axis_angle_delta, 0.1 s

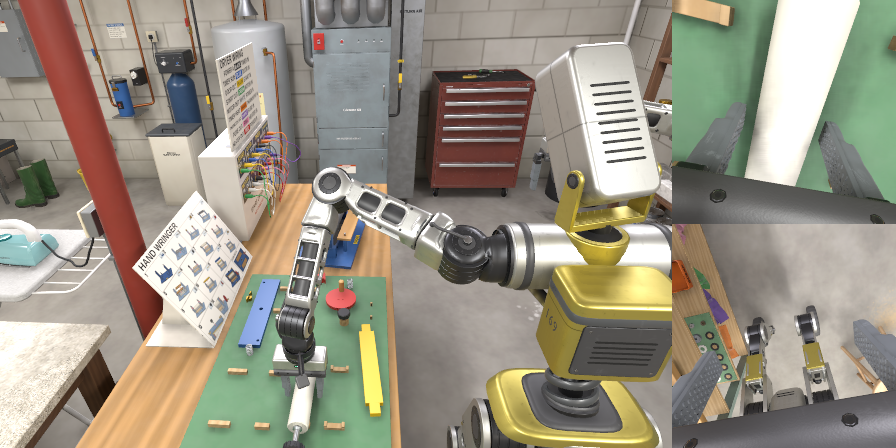R 395 -80 361, 0 0 -100, 0 -100 0, 110. L -12 544 39, 0 0 -100, 0 100 0, 62. Base. Camera -619 390 833, 86 9 -50, 8 -100 -4

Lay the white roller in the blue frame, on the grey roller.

right position: 0.0 0.0 0.0
left position: 0.0 0.0 0.0; gripper: 3.2
base: 0.0 0.0 0.0
